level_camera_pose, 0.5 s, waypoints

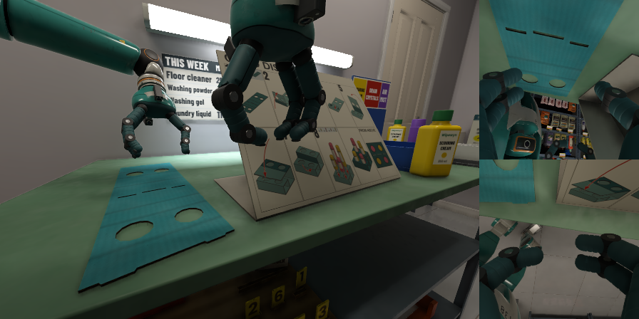R 39 18 179, 6 100 5, 80 -8 59, 31, tips 0 -24 129, 12 23 131, -12 23 131. L -164 44 339, 29 84 -45, 76 8 64, 78, tips 0 48 146, 12 -47 146, -12 -48 146. Base. Head 17 11. Camera 135, 0 20 98, 100 0 0
R510504295506600505580492559031t500500500i500500500m500500500 L459511335529584455576508564078t500500500i500500500m500500500 B500500500 E500500

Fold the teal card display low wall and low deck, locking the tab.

R498512293503600509534490593030t500499500 L455513338534579450575509565078m500501500
